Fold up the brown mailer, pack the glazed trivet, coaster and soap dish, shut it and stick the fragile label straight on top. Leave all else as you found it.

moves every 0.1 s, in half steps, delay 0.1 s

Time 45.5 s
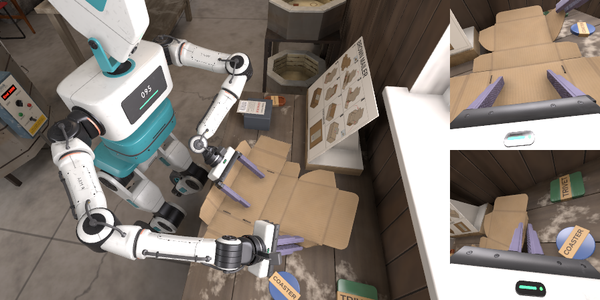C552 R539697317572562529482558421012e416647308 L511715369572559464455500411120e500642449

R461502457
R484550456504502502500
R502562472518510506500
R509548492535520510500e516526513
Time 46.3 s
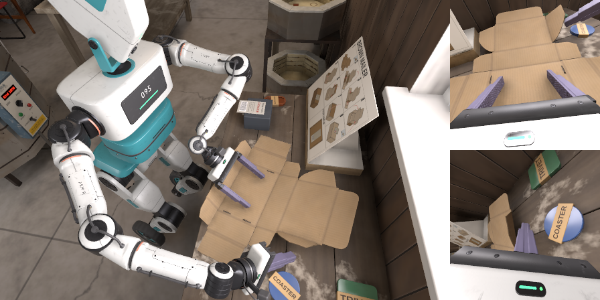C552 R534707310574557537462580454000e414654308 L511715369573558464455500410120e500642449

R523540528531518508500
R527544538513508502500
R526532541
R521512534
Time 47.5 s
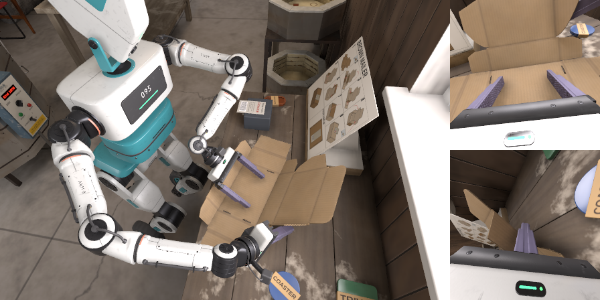C552 R533700330567553552458585467000e414654308 L511715369573558464455500410120e500642449

R425476548492444509500
R423492552489444509500
R428520548492452506500e507494505
R433544541497462505500e500504500
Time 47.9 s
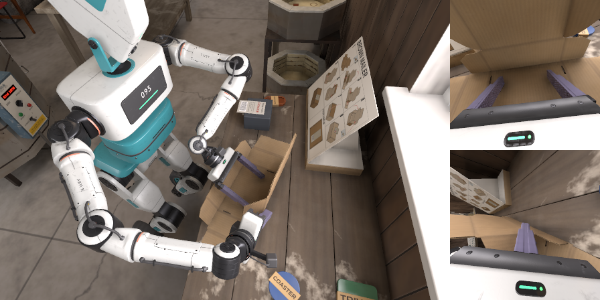C552 R518694338543560568470580449000e416649308 L511715369573558464455500410120e500642449

R433558535498460504500
R439558530501458502500
R465542517501472502500
R494518500498492501500
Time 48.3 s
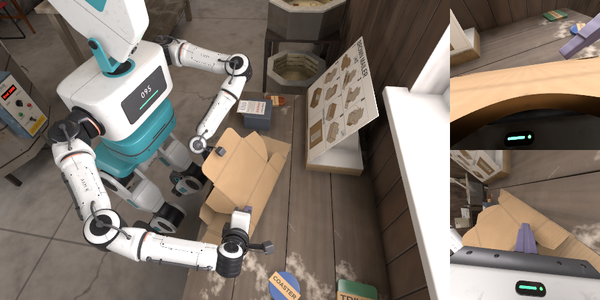C552 R503704347518561577487579441000e418652309 L511715369573558464455500410120e500642449

R522496473498518501500
R544482444500540503500
R553484424503546500500
R545500417504544499500
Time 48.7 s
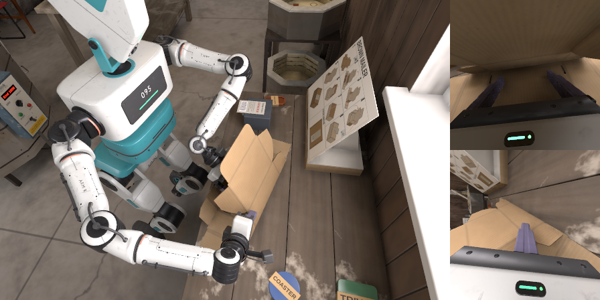C552 R508702340530561573477579444000e416652309 L511715369573558464455500410120e500643449

R529518413507546496500e461506478
R513528413506546495500e438512473
R497530422497528500500e463508484
R486526436489508509500
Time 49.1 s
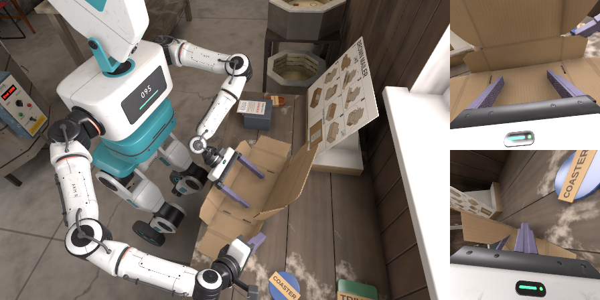C552 R512705322553557562463582456000e408653304 L511715369573558464455500411120e500642449

R480524449482492515500
R477522457479484518500
R482514473486488512500
hold
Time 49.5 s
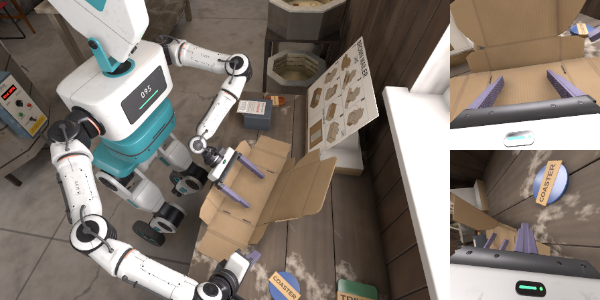C552 R508709312543570557458572444000e412651306 L511715369573558464455500410120e500642449

hold
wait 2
R503504497
L498524504
L498500501
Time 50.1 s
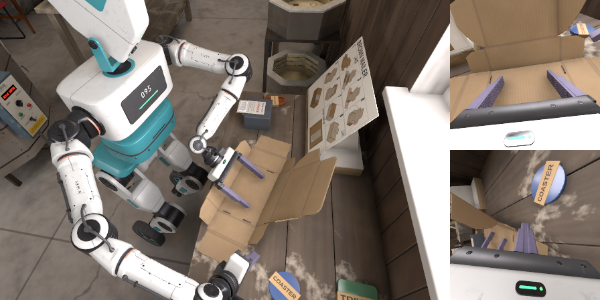C552 R507709311543570557458571443000e412651306 L511715369573558464455500410120e500642449

Re500498500 L495472510515508511460e508458519
L486444527533524514460e515422542
L475432542545536519460e511406553
L471434546548540520500e505412556
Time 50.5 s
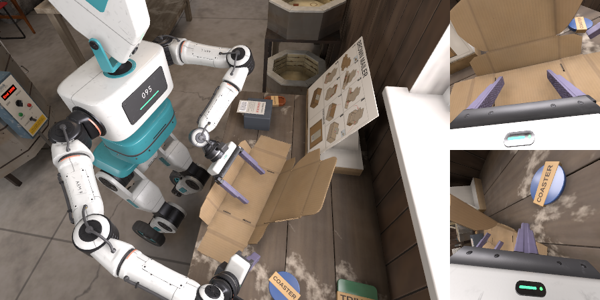C552 R508710311543570557458571443000e413651306 L510709372566567466448508415120e502634453

L468442546547542518460e499426548
L466456544545546517465
L468470537540550513500
L472484532533554509500
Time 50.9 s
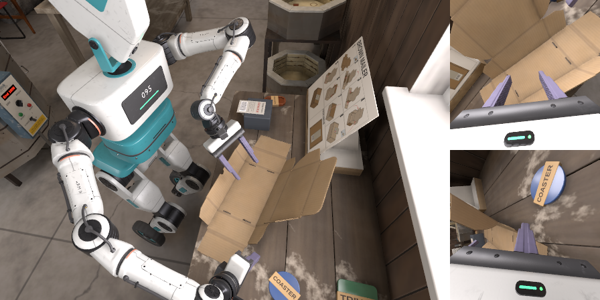C552 R507709311543570557458571443000e413650306 L503697382546585475422524442065e502618464

L473494530529558507500
L472498529529558507500
L472498529529558507500
L472500529529560507500
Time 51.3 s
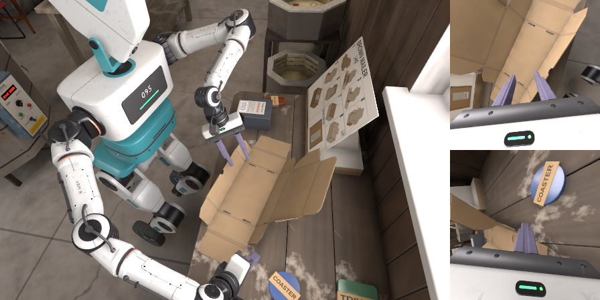C552 R508710311543570557458571443000e413651306 L497694389530593480405528486050e503615471

L474502528528560508500
L474504525528558508500e499500496
L484520519520546499497e497498487
L498544507503522482500e500504487
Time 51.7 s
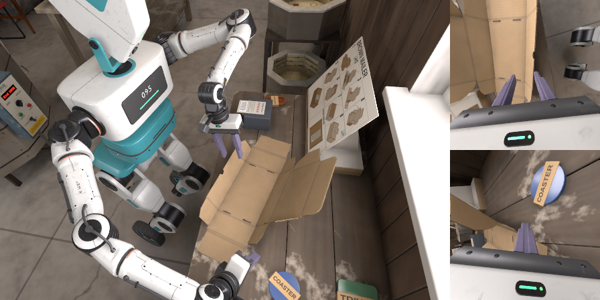C552 R508710311543570557458571443000e413651306 L492694394519597488407522528050e503615472

L506562500490506472495
L510566497485500470500
L509550495488500479460
L502524496495500491460
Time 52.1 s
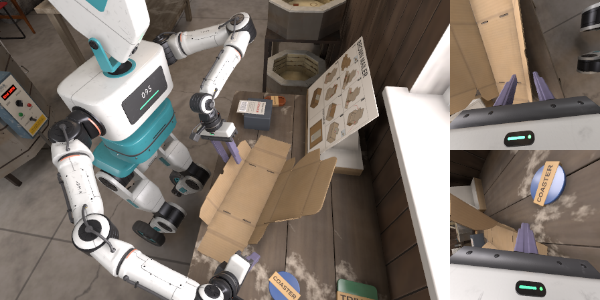C552 R508710311543570557458571443000e413651306 L491704395530594485416534542045e503618468

L500504500499500498476
hold
hold
hold
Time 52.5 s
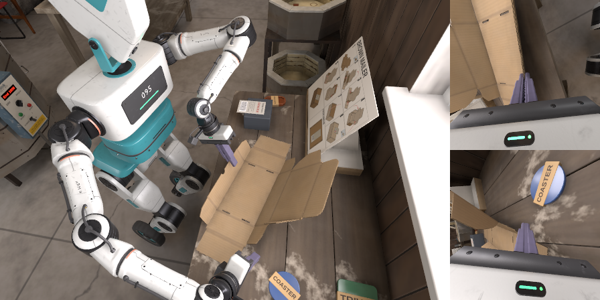C552 R508710311543570557458571443000e413651306 L492708395537591481419541541002e503619467

R505504506 L506502498506498513500
R509506514 L510500497513498525500
R510508515 L512500495515500530500
R510508518 L510500497513500528500
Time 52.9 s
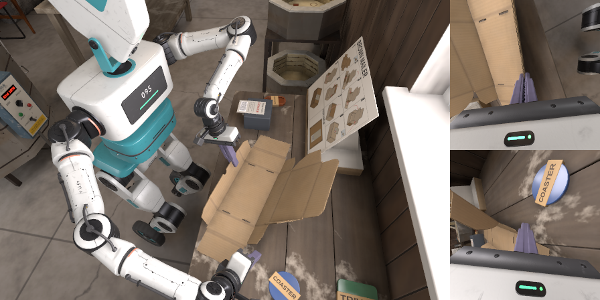C552 R509710313543570557458571443000e413651307 L493708394526596487414529543002e504620468

R507506536 L506502498507500518500
R501502554 L502502499502500506500
R479488559
R462478563e441478471
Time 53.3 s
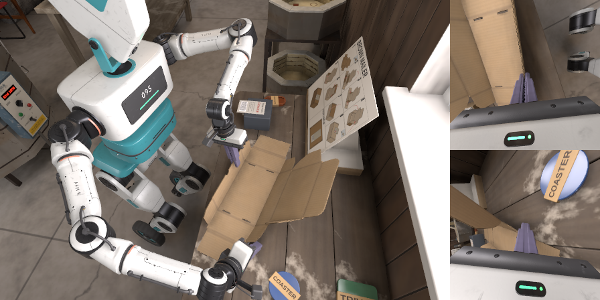C552 R509711321543571557458571443000e411651305 L494708394516598493412518544002e504622468

R466482571
R480492579
R500504584501498502500
R519510578
